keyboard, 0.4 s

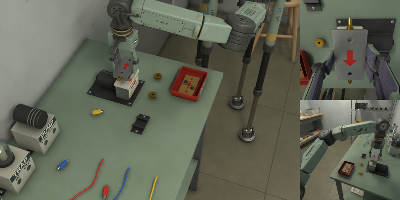R -98 930 973, 0 100 0, -93 0 37, 53. Base. Camera 1057, -1 75 66, 100 2 0

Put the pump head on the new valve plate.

> f4 q1 x8
